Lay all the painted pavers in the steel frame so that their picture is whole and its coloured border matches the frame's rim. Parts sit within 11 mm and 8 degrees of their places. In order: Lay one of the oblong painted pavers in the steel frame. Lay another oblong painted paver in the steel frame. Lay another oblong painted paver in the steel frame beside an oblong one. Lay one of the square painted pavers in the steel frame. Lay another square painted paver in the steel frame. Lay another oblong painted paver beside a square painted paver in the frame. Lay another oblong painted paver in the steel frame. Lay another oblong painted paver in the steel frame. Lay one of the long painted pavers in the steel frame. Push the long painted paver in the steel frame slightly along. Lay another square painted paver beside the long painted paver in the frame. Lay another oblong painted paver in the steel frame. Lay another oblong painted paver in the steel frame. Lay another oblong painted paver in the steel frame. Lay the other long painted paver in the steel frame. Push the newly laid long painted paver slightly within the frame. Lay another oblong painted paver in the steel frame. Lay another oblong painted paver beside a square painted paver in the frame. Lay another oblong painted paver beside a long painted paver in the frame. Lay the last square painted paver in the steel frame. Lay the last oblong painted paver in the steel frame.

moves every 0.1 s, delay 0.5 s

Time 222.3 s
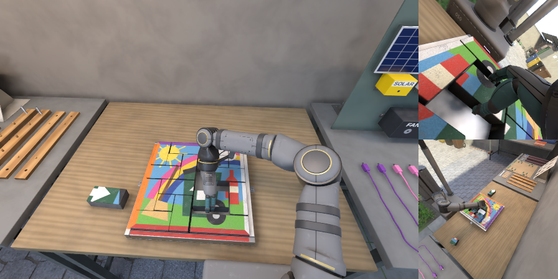C546 R501658332500600495493495400059t512502605i518573606m503574605e558591314

R499499481t501505501
R500499486t501507501
Rt501508501
R501498498t500508501
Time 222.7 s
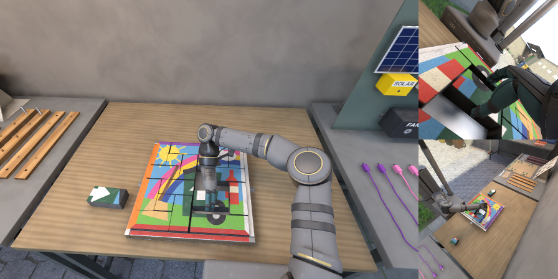C546 R501655331499598479493479402069t512498604i518579606m503579605e556595316

R501497501t500508501
Rt500509501
R500497501
R500498500
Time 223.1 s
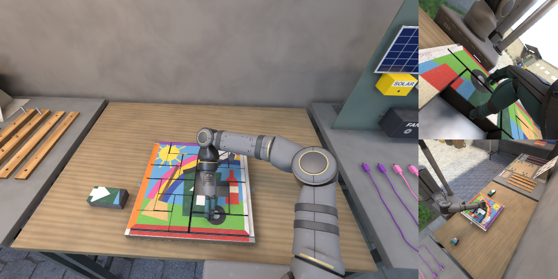C546 R500654325499597478493478403071t513495604i518579606m503579605e558593315

Rt500508501
hold
Rt500508500
R501497499t500506501i500502500m500502500
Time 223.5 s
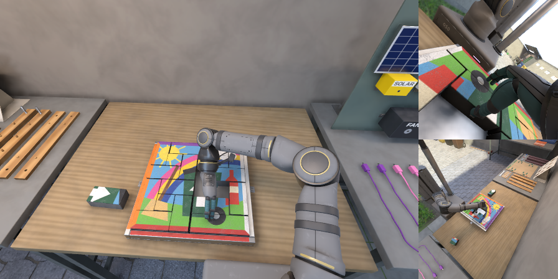C546 R500654325499597477493477403068t513498604i518579606m503579605e558593315

R501492499t500505501
R506486500500502500500
R515481502501506500500e517491491
R531482506502512500500t500504500
R549487510503519500500t500497500
R564493513504525499500t500495499
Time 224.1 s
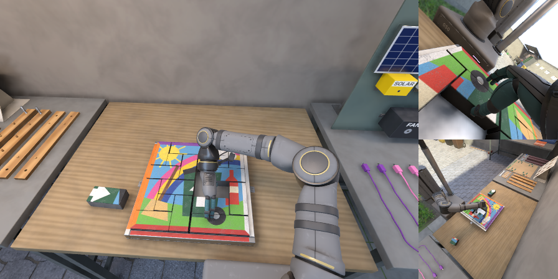C546 R500654325499597477493477403067t513499604i518579606m503579606e558593315

R574497515505528498500t500495499
R578499515505530498500
R579500515504531498500
R579500516504531497500t500499500
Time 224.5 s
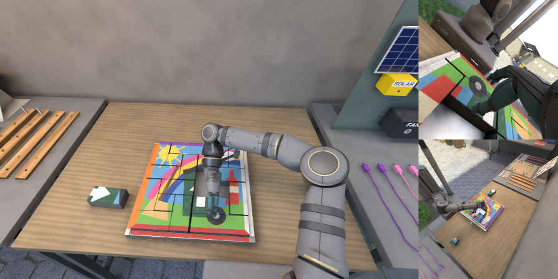C546 R503649326498598478490478403065t513503605i518581606m503581605e562590312

R579500516504531496500
R579500516504530496500e523500467
R579500516504530496500e520503472
R579499516503530496500e516506478
